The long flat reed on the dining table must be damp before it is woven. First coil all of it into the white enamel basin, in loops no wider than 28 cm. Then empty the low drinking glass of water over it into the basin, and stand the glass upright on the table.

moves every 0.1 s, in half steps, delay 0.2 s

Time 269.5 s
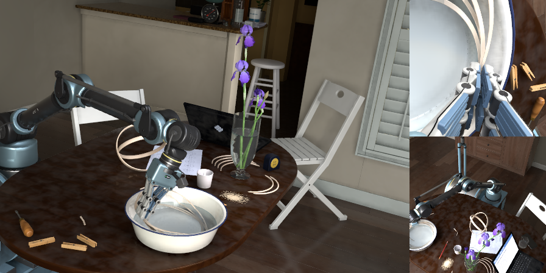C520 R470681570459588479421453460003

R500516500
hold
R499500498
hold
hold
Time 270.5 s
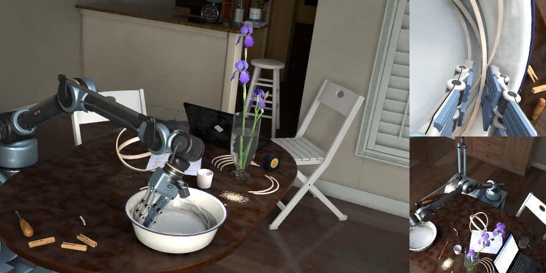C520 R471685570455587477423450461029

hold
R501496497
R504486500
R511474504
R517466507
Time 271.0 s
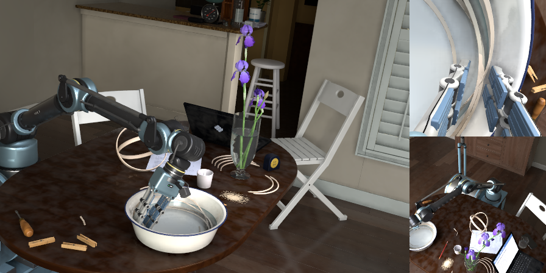C520 R471684570455587477423450461029

R520462508
R520460510
R520462508
R517470507
R510480502
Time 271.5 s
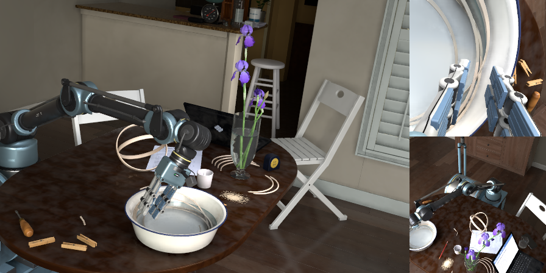C520 R476675573455587478423450461030

R503490501
hold
hold
hold
R501492506501500497540
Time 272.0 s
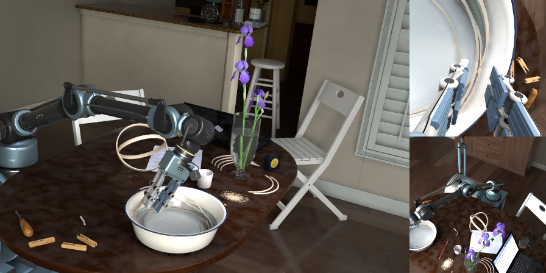C520 R477672574455587477423450461030

R500482518503502492540
R501464539507504483540
R501450557510506475540
R501434580514508469537
R500426596516510465500
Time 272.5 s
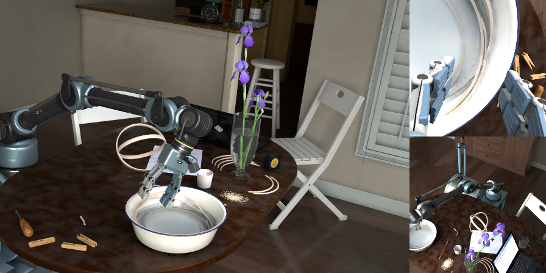C520 R478666581464591482417459461084

R499422612516510463500
R499422625512510465500
R500428636509508469500
R499434640507508472500
R499446643503506479500
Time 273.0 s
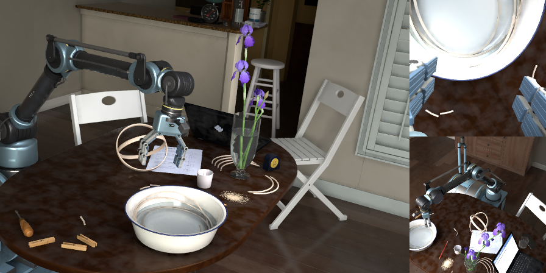C520 R478648609490599493407489465105

R498452646501506484500
R499462649497504490500
R499466649495504494500
R499470649493504495500
R499472648493504495500
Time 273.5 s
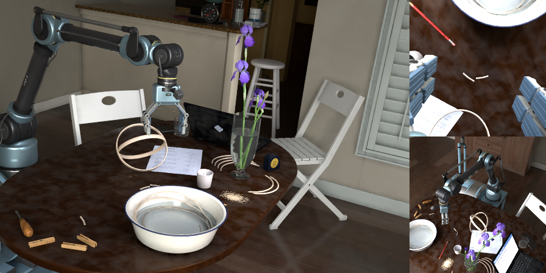C520 R478637646503600492405500470105

R497476648493504495500
R499478649493502495500
R498480650491502495500
R499484649491502495500
R499488649489500496500
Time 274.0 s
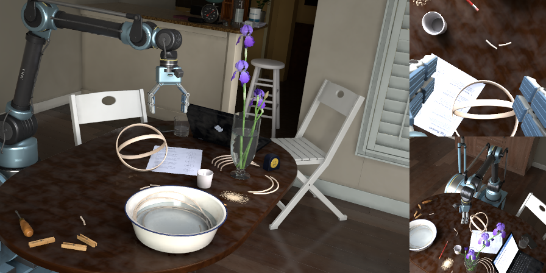C520 R478631684507598483404502473105

R499490648488500495500
R499492649488500495500
R499494649488498495500
R499498649488498495500
R499498649488498493500
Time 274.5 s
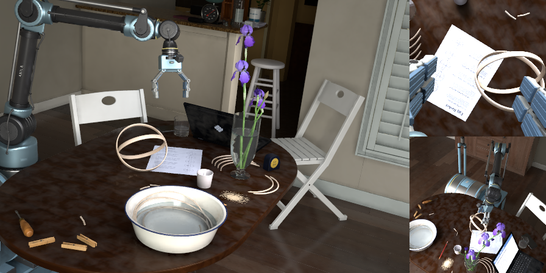C520 R479629722511595472404503473105

R499498649486498494500
R499498649487498495500
R501504648487498495500
R501510648486498494500
R500520647484496494500
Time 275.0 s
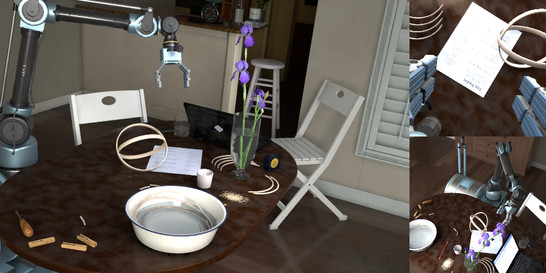C520 R479629760516590460404504471105

R500530642482496495500
R502542637482496495500
R501552631480496496500
R501560624480494496500
R501570622478494495500
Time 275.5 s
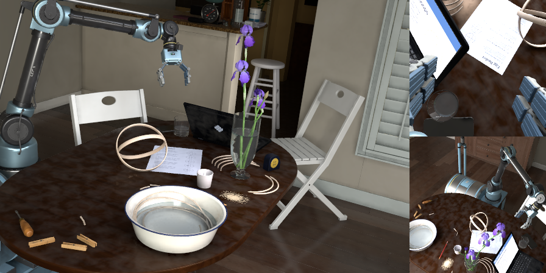C520 R479638796522582446406504467105

R502576613478494495500
R503582606480494496500
R507584574483496497500
R513588540488498497500
R517586498493498499500
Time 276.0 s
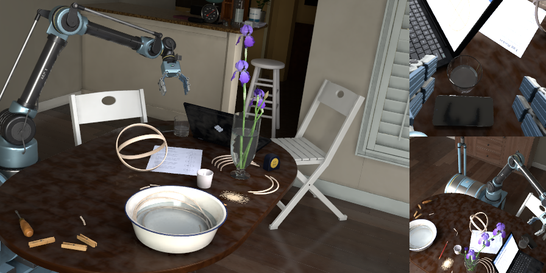C520 R479657823528569433407501462106

R515580477
R514560469
R509540478
R505516487
hold
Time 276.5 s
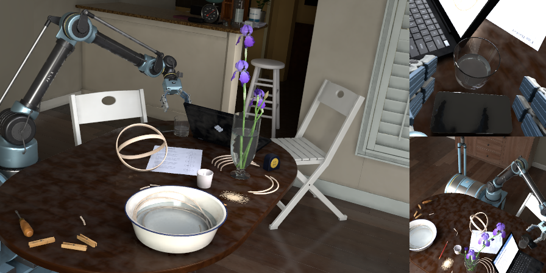C520 R483675820529567431408500461105

R500498496
R499498498
hold
hold
hold
R499496498
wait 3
R503502492
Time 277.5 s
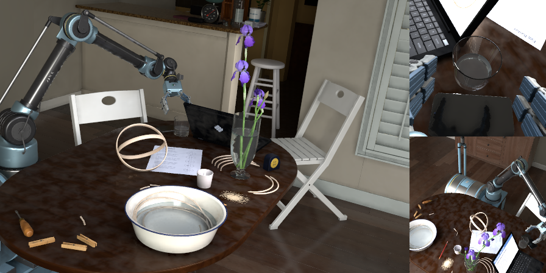C520 R483676820529567431408500461105

R506510486
R511522477
R515530471
R520536464
R520540459
R520540459
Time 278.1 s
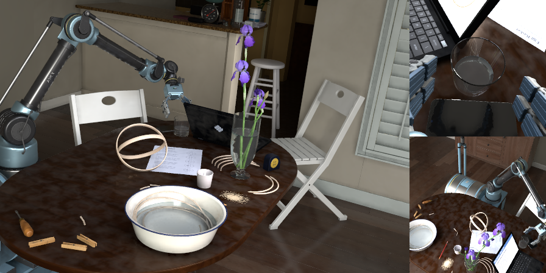C520 R486681815529567431408500461105

R518536464
R514526473
R509516482
R503506492
hold
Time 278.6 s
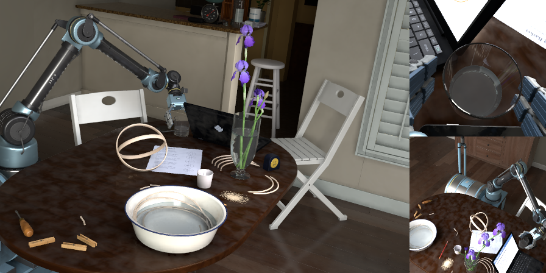C520 R490690806529567431408500461105

R499498498
R499498498500500500462
hold
hold
R499496498
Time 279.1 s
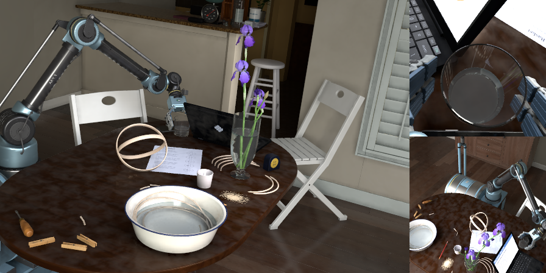C520 R491691806529567431408500461094

hold
hold
hold
hold
R499488498
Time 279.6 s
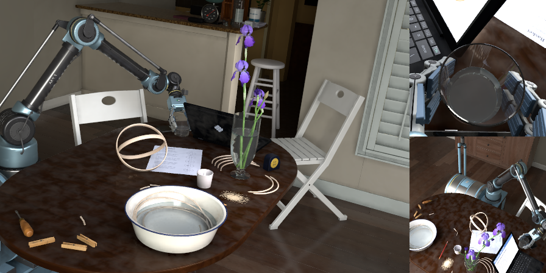C520 R490691806529567431408500461076

R499476498
R499454498
R499436498
R492418493
R485408487
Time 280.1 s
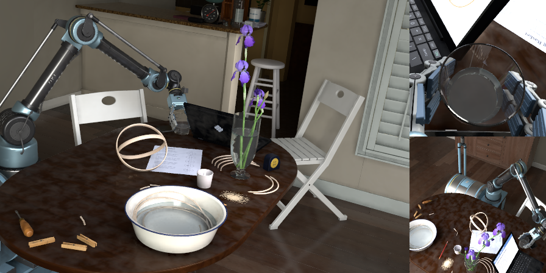C520 R491686806528567431408500461076

R473402476499502498500
R460404464
R441408447500502500500
R426414436500502500500
R419416426500504500500
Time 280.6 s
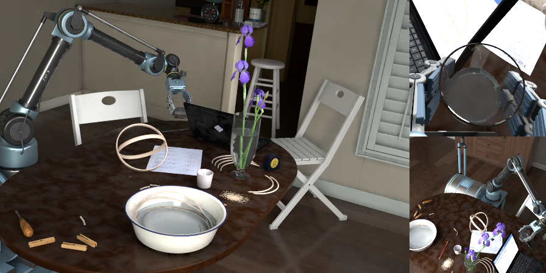C520 R484663801528567431407500462076

R419418421499506498500
R426424412500508500500
R435430403500510500500
R451440390500514500500
R465450379500516500500
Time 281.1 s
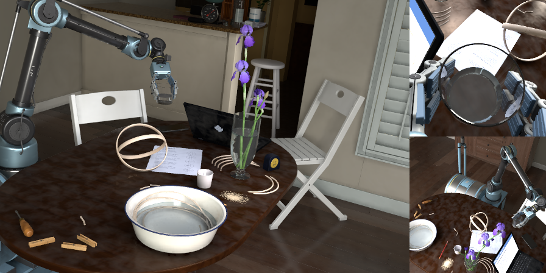C520 R465644781525568431406501466076

R486464371500518500500
R500474367500520500500
R515486366500522500500
R521492365500524500500
R526496367500524500500
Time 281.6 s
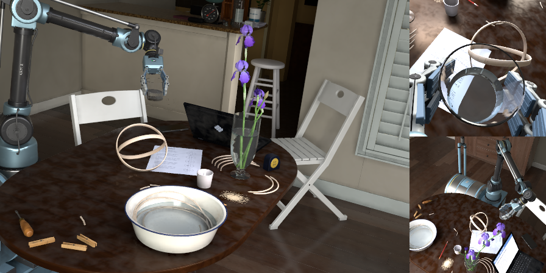C520 R460634751515569429402501480076

R526496367502524499500
R528498366502522499500
R527498364502522499500
R528496366500522500500
R528496366500524500500
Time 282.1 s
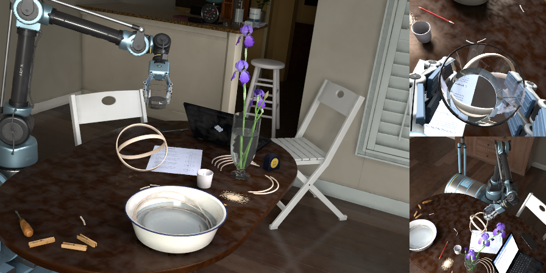C520 R465634718500570429400501500076

R528498366500524500500
R528500366502524499500
R528502366502522499500
R530504365504522498500
R528510366505520497500
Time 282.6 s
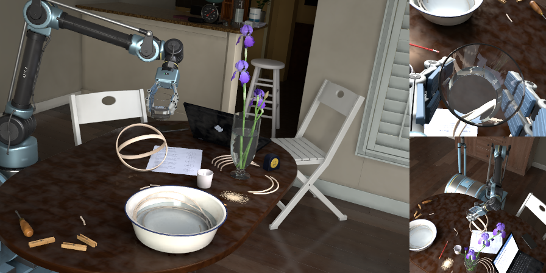C520 R472634685486572432402501521076

R528516366509520496500
R528522371511518495500
R528526375513518494500
R525530379513516494500
R526534380514516491500
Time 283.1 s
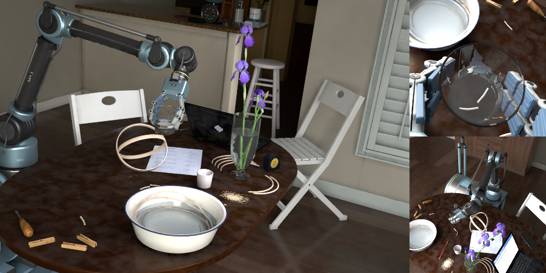C520 R478638652476577441407501538076

R527538382517514489500
R526542385519514489500
R524546384519514489500
R523548387519514489500
R523544391519512489500
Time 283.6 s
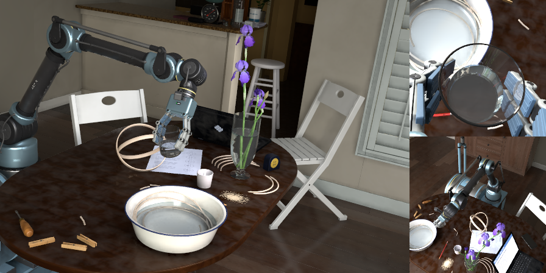C520 R484647623476586456414501550076

R522540400519510489500
R519534415515510490500
R513528431512508492500
R510518453508506494500
R506508471
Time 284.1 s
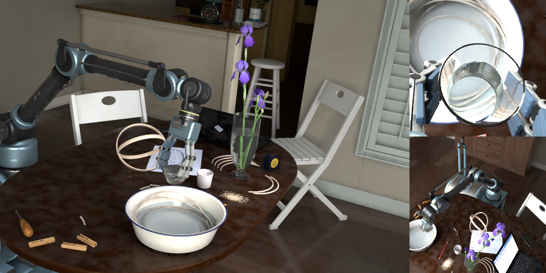C520 R489658599480594473419500559076

R503502488
hold
hold
hold
R499498498
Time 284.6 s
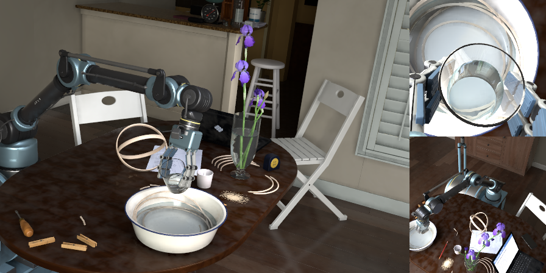C520 R490660594481595475420500561076

hold
R499498498502500499500
R499496498
R498498496505500496500
R496504493510500493500
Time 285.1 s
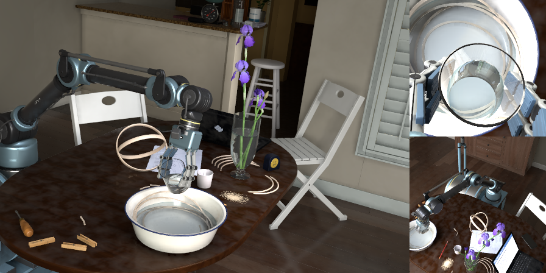C520 R490660594481595476420500561076

R493510490520500486500
R489516487528500480500
R489514486531500476500
R489512486531500476500
R492508488530500479500
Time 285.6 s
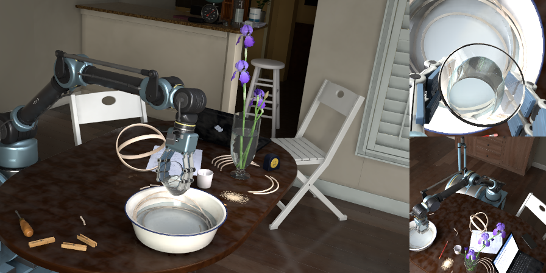C520 R489663592492599489420500561076

R493506490528500480500
R493504490528500480500
R493502490526502481500
R493500490528500480500
R493498490528500480500
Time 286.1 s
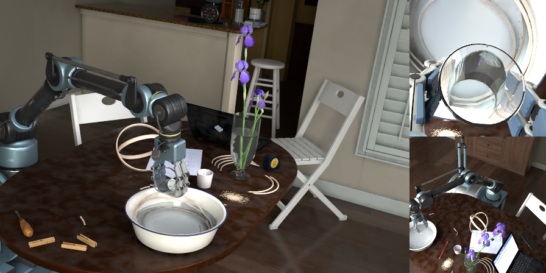C520 R487666590510599513420500561076

R492496488527500478500
R493494490526500481500
R493492490526500481500
R493492490526500481500
R493490490527500478500
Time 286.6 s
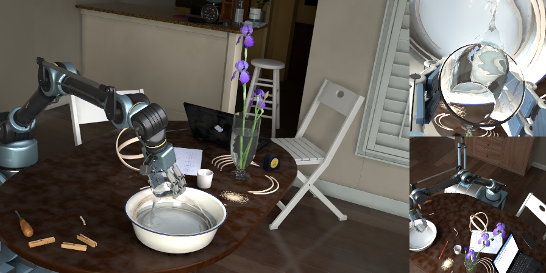C520 R486665588526590535421500561076

R495490489530500479500
R494488487532500478500
R491486486532500478500
R489484487532500475500
R491484486532500475500
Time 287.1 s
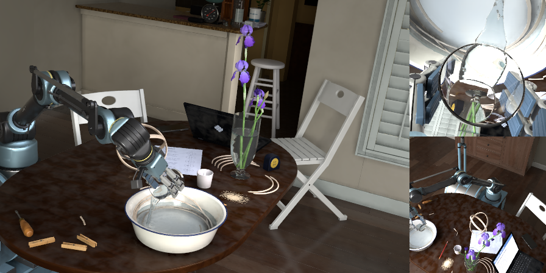C520 R484663586542573554421500561076

R491488486531500476500
R493488490526500481500
R494492492518500487500
hold
hold
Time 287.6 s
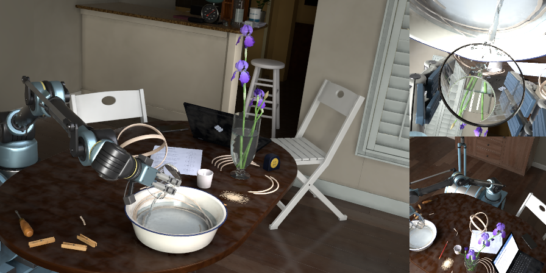C520 R482660583553549569421500561076

hold
hold
hold
hold
R501500497
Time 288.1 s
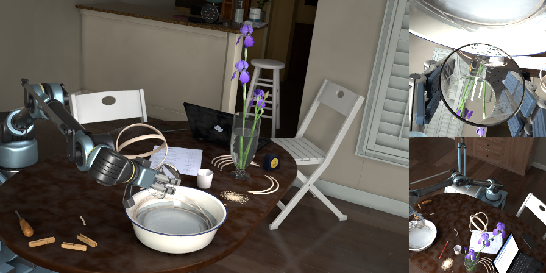C520 R482660583554547570421500561076

hold
hold
hold
hold
hold
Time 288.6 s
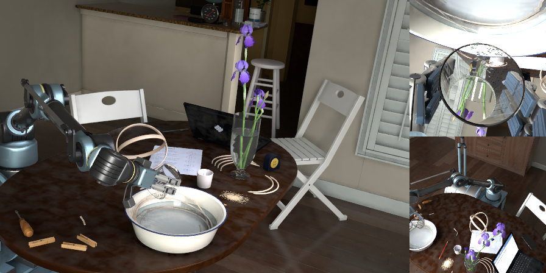C520 R482660583554547570421500561076

R503494501494500505500
R505492506486500511500
R513486518470500521500
R519482526456500533500
R519476535444498541500
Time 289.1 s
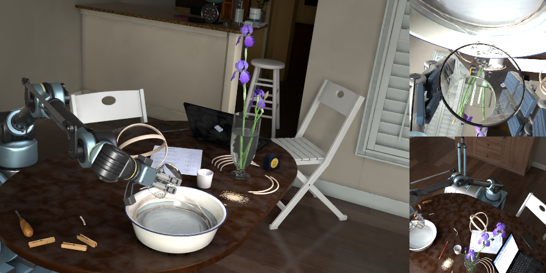C520 R483659584551554567421500561076

R510478535440500545500
R488482539438500546500
R464488540438500546500
R433496541441500544500
R413504540444500541500
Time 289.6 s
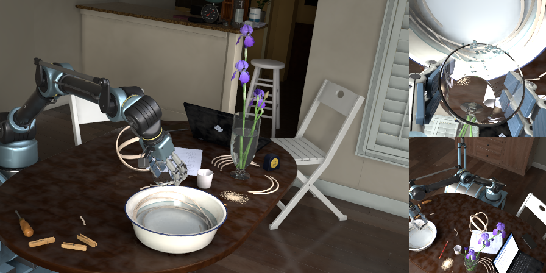C520 R485655593523592531420500560076

R394510543444500541500
R382514546441500544500
R372516549440500547500
R371514550440500549500
R377518549440502547500
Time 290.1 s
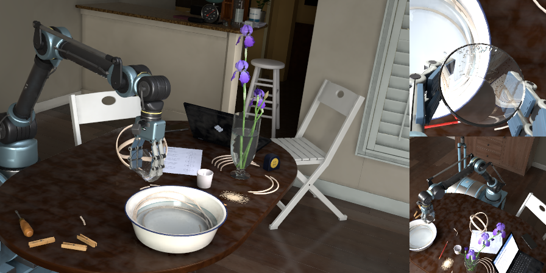C520 R461658604488598482420501560076

R389528545445502542500
R413546536459502534500
R441568524474502524500
R468584511486502513500
R487592504
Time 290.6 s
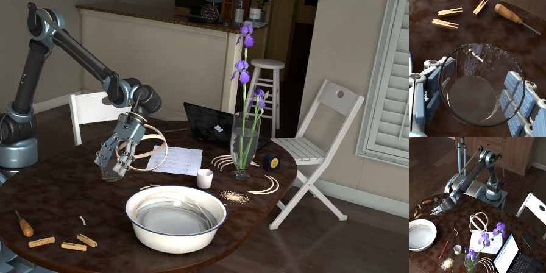C520 R435666615458571444420501560076

R497586499
R500574500
R500554500
R500534500
R499520498
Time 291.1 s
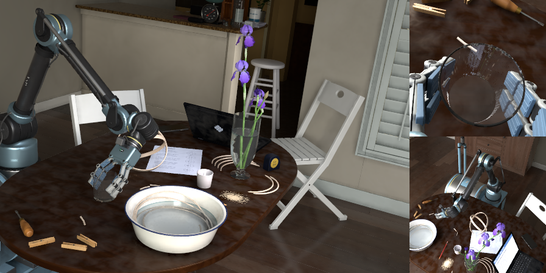C520 R432686616455567441420500560076

R499514498500500500500
R499510498
hold
R499502498
hold
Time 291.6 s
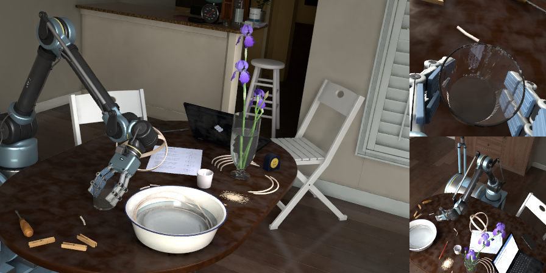C520 R432691616455567441420500560076

hold
R499498498500500500500
hold
hold
hold
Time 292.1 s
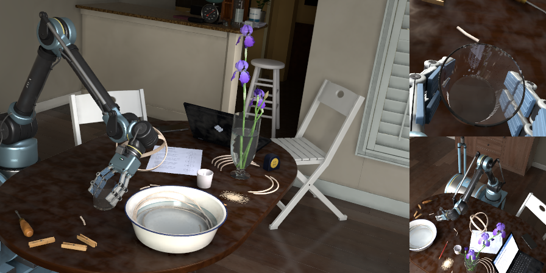C520 R432691616455566440420500560076

R499500498500500500533
hold
hold
hold
R500498500
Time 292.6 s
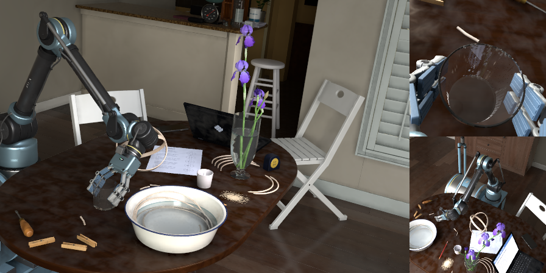C520 R432691616455567440420500560109

R504494505
R511486513502500499500
R520470528
R529452541
R534436546
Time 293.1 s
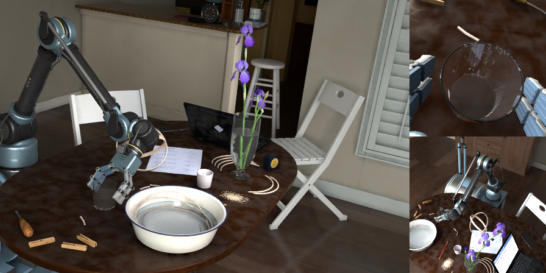C520 R433689618455567441420500561110

R532428542
R528414535
R521402530
R515398522
R512406516
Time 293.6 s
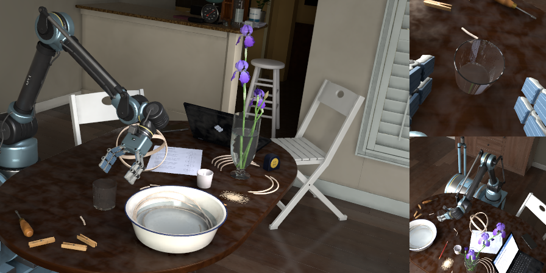C520 R442671628455567441420500561110

R509430509
R504454505
R502478499
R499492498
hold
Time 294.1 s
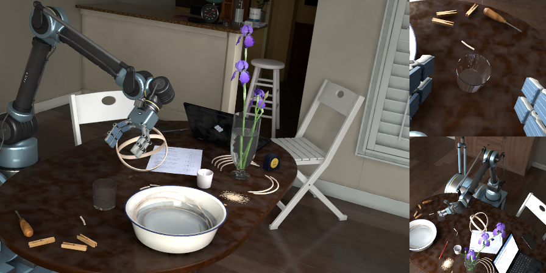C520 R444653632455567441420500561110

hold
hold
hold
hold
hold
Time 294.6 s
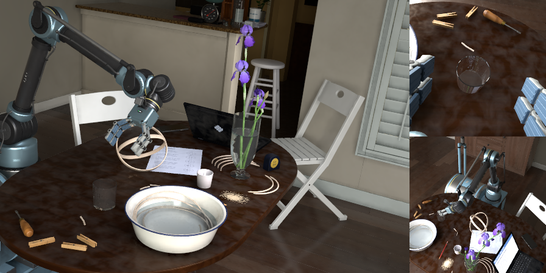C520 R444653632455567441420500560110

hold
hold
hold
hold
hold
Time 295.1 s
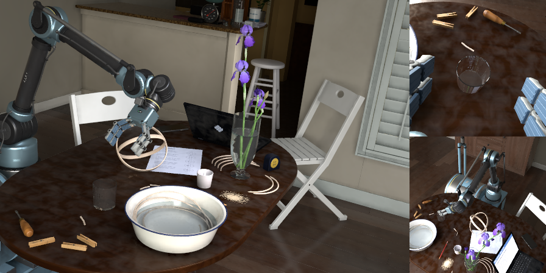C520 R444653632455567441420500560110

hold
hold
hold
hold
hold
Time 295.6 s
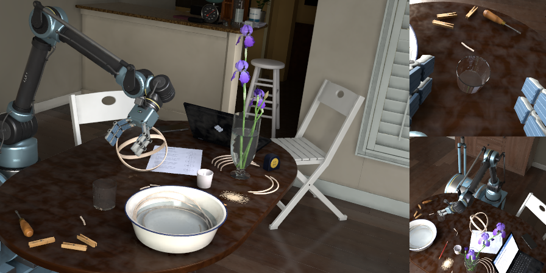C520 R444653632455567441420500560110

done
